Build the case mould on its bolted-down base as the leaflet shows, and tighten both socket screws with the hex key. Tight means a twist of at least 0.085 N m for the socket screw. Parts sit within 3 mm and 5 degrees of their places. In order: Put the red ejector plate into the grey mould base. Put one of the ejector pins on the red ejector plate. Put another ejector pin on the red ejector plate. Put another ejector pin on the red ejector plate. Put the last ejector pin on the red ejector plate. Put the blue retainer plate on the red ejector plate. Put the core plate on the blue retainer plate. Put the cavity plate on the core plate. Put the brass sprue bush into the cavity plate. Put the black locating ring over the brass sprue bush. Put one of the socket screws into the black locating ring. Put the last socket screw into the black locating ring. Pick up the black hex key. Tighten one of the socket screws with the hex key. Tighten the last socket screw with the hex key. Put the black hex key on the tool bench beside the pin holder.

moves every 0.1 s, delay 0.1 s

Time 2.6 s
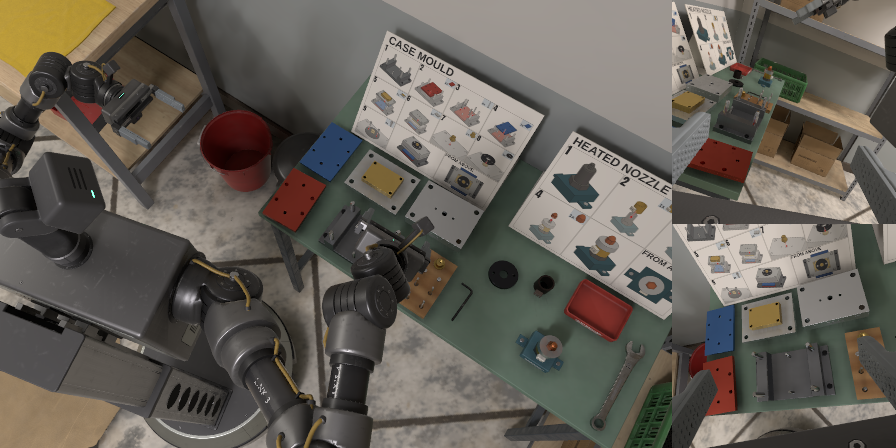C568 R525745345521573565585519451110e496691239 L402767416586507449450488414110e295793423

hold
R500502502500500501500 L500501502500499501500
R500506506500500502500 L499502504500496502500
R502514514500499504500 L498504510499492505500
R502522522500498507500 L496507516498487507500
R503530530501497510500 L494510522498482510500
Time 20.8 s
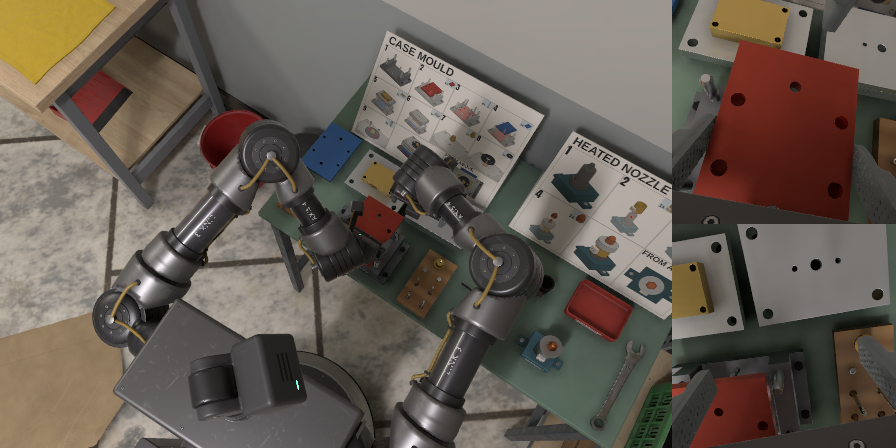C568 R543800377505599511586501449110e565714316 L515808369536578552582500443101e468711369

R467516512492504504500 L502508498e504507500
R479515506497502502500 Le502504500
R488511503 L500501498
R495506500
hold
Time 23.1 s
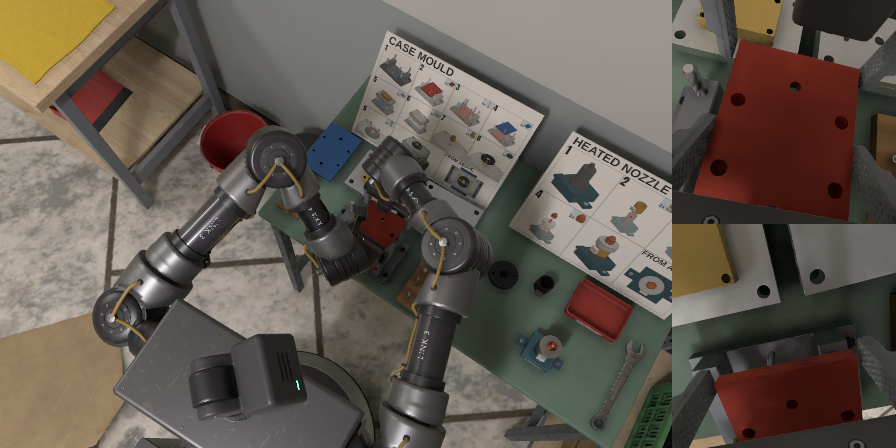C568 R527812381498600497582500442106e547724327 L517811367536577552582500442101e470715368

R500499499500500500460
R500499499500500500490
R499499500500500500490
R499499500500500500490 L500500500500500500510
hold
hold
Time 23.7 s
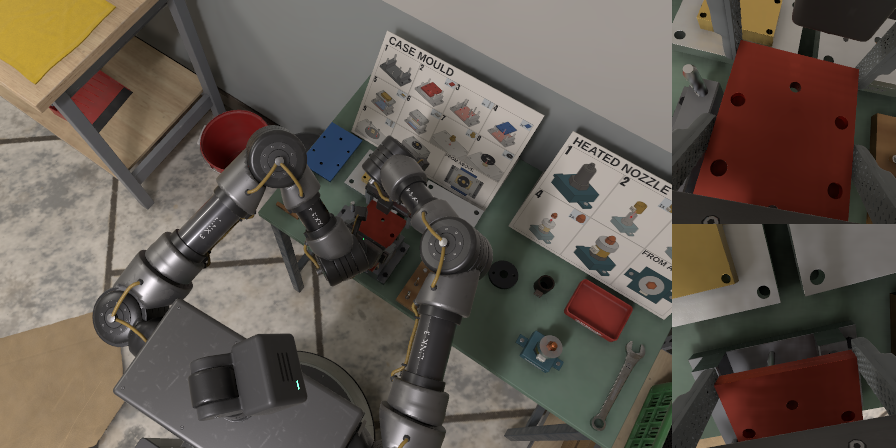C568 R527812381498600497582500442102e547724327 L517811367537577552582500442102e470715368

L499500500
L498500498499500501500
L496500494498500502500
L491500487495500503500
L486501480492500505500
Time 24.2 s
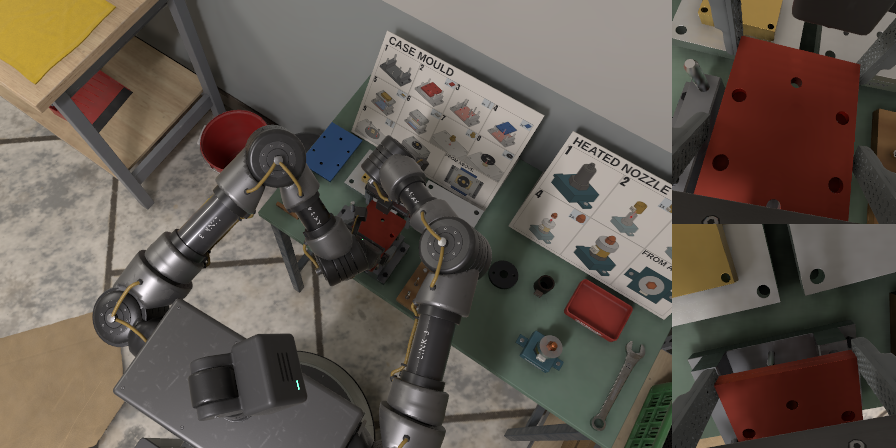C568 R527813381498600497582500442102e547724327 L516812366535579550582500442110e470714368

L482501475490500507500
L481501473490500507500e495492501
L483501476491500506500
L488501483493500505500
L493500491
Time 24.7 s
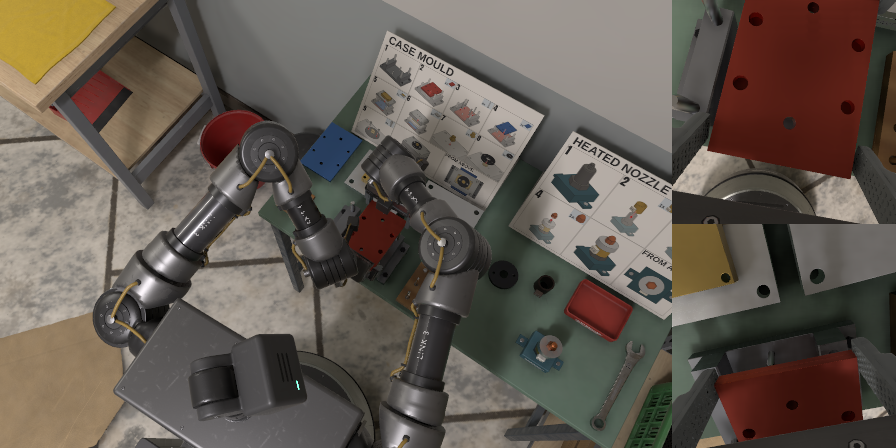C568 R527812381498600497582500442102e547724327 L507812354526589536582500442110e468711369

L497500496
hold
hold
L500500500500500500460
L500500500500500500460
L500500500500500500460
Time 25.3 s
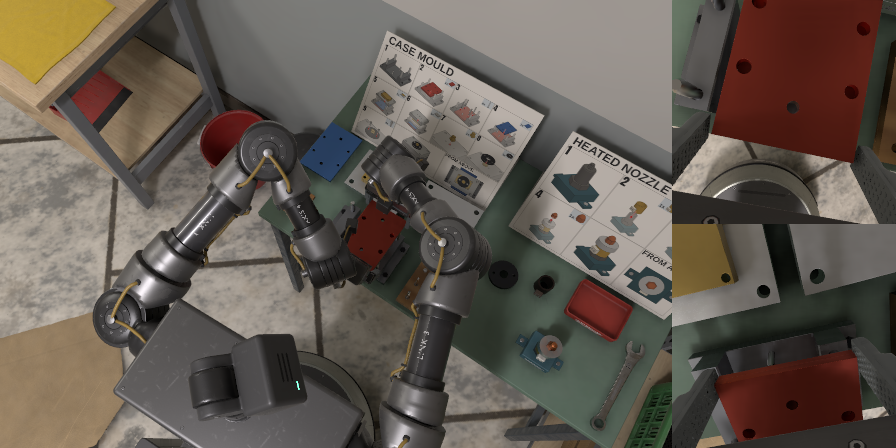C568 R527812381498600497582500442102e547724327 L506812352525590535582500442110e467711369

L500500500500500500460
L500500500500500500490
L500500500500500500490
R499498500 L499498500500500500490
R496496502 L496496502
R492499505 L492499505
R488507507 L488508507
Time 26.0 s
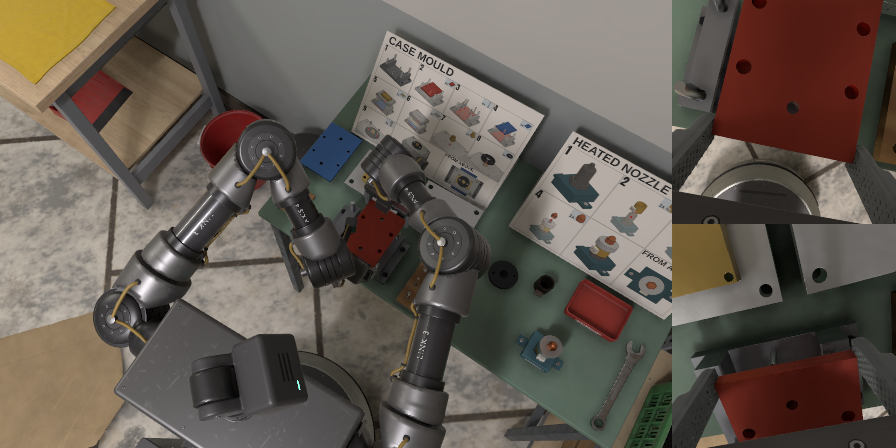C568 R526812382498600497581500442102e546724327 L505812353525590535582500442101e467711370

R489517507 L489517506
R494523504 L494523504
R499522501 L499522501
R501516499 L501516499
R500507499 L501508498
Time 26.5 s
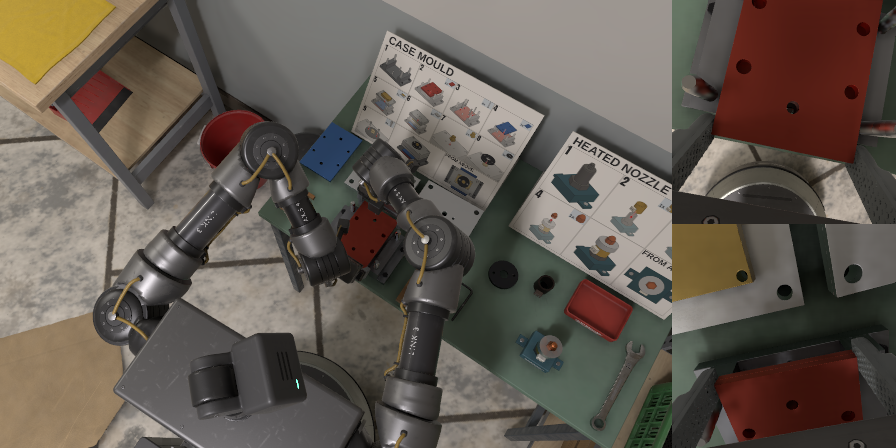C568 R523821384498600497581500442102e542731330 L502821355525590535581500442101e467718373

R499502499 L499503499
hold
hold
hold
L500499499499500500500
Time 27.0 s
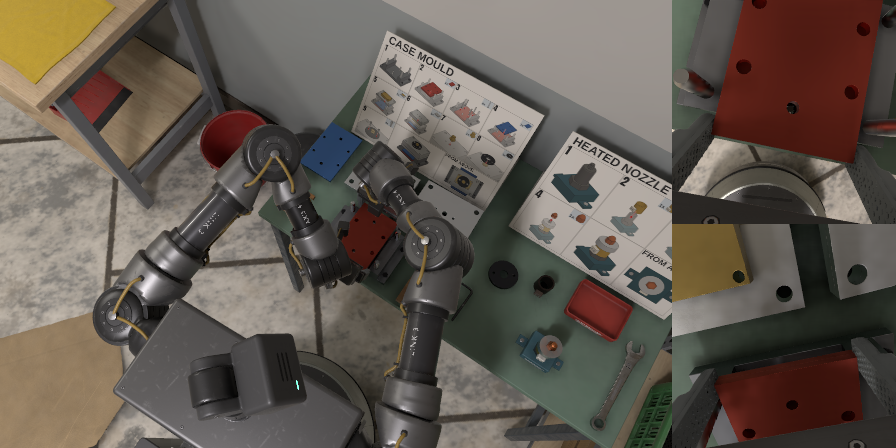C568 R522823384498600497581500442102e542733330 L502823355525590535582500442101e467721373

L500499499
hold
R500498500
R500498499
hold
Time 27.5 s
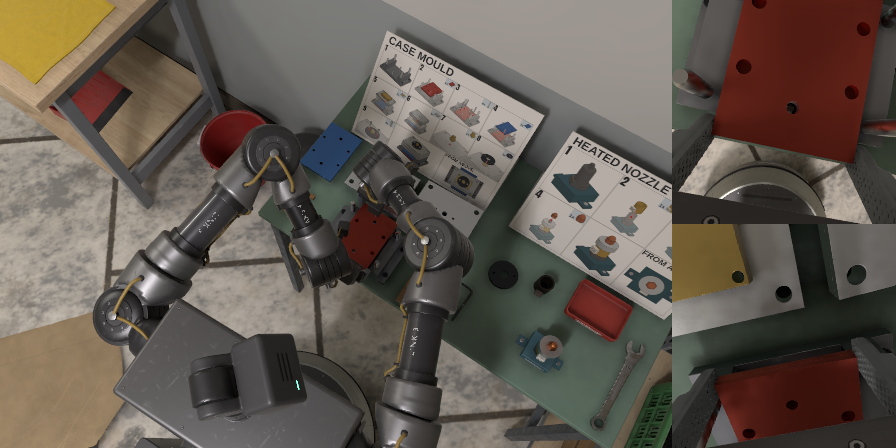C568 R523823384498600497581500442102e542732330 L502823355525590535582500442101e467721374

hold
hold
R499500500 L500501500
R500502500 L500503500
R500504500 L500505500
R500505500 L500506500
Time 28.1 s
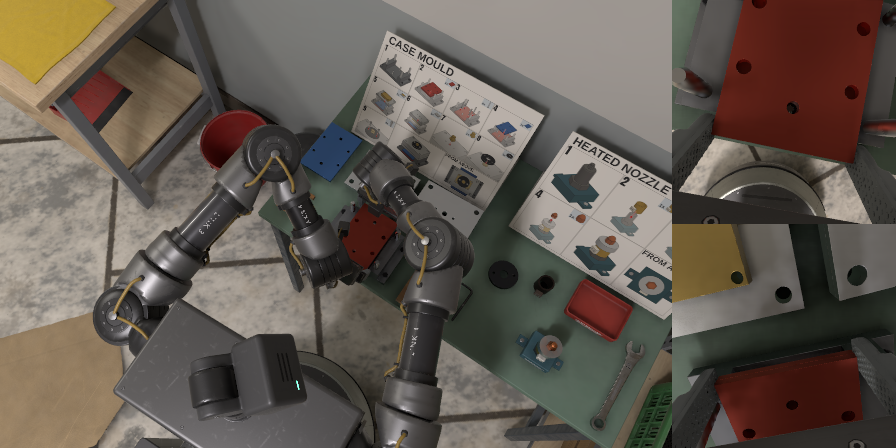C568 R523824384498600497581500442102e542733330 L502823355525590535582500442101e467721374

R499507500 L500508500
R499509499 L500510500
R499512499 L500514499e505510498
R500514499 L500515499e505512498
R499512499 L500513500
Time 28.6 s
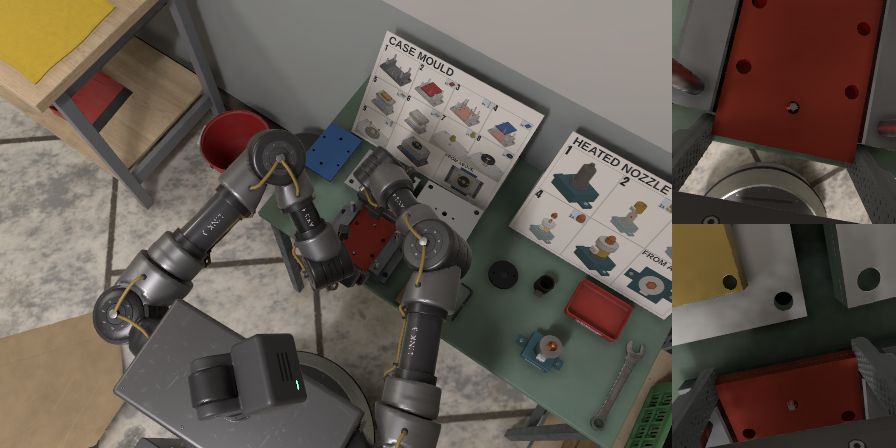C568 R523829384498600497581500442102e541736330 L502829355525590535582500442101e469726374

R499507500 L500508500
R499503500 L500504500
R499500499
hold
hold
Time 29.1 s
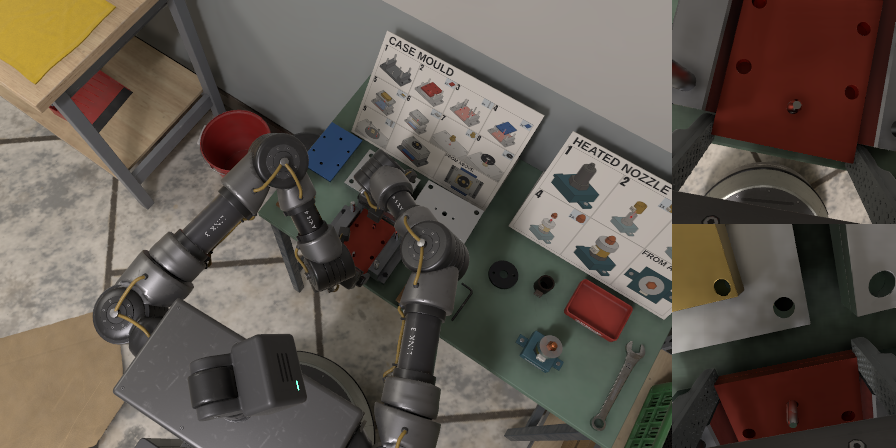C568 R523832384498600497581500442102e541739331 L502832355525591535582500442101e469729374

hold
R500500499500500500510 L500501500500500500510
hold
hold
hold
R500497501 L500496499
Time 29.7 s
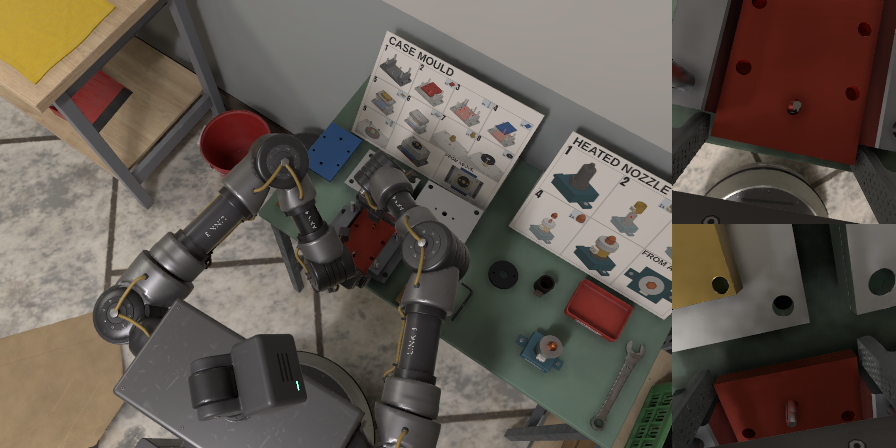C568 R523833384498600497582500442110e541739331 L502833355524591535582500442110e469729374

R500491501 L499490498
R501481502 L498479497
R503469504 L496466495
R506461503502497500460 L492457498498499498500
R509459496505491500460 L487454508494498496500
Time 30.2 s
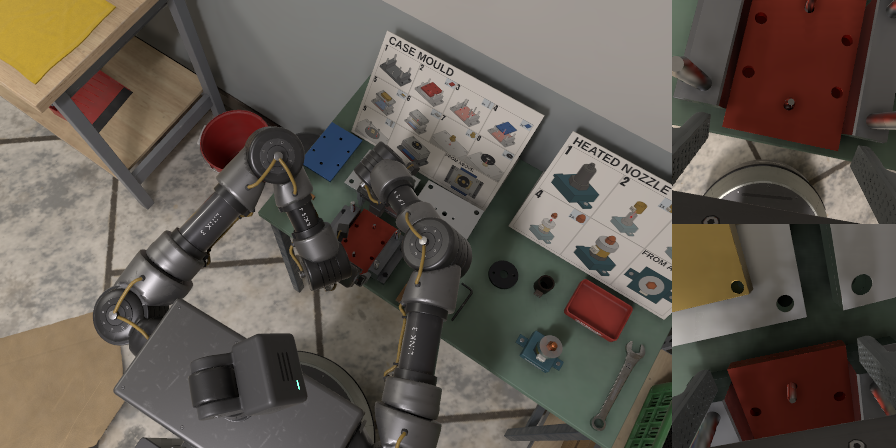C568 R523823385498600498582500442110e541734330 L501822354525591534582500442110e468722373

R513467488509485500460 L482458520489498493500
R513480481513481500460 L479465531485497490500e403486549
R513489475515478500460 L477469537483496487500
R513493470516477500460e556485463 L477471538483496487500
R515495465516477500460 L476470538483497487500
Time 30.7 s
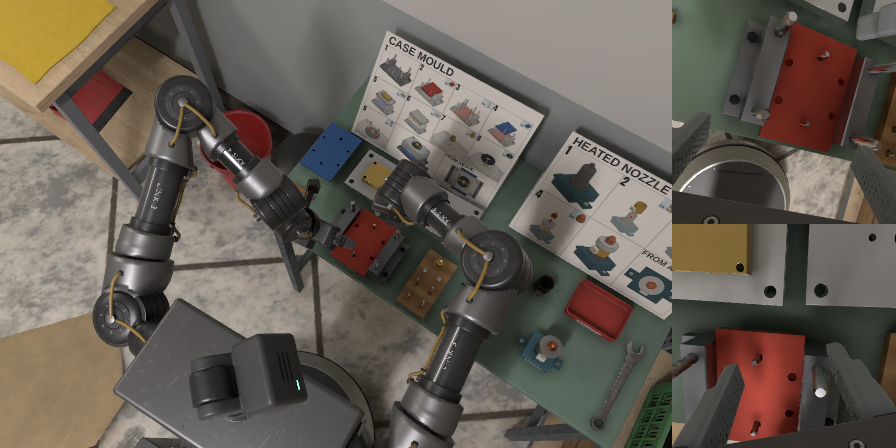C568 R530811377497598518595508471058e563721319 L491802367538591515582474450110e430711391

R516497460516477500471 L476469539483497487500
R517498459515477500500 L477469539483496487500
R516500459515476500500 L477470539482496487500
R515503462515476500500 L478471537483496487500e439516486
R514506465516477500500 L479472536484497488500
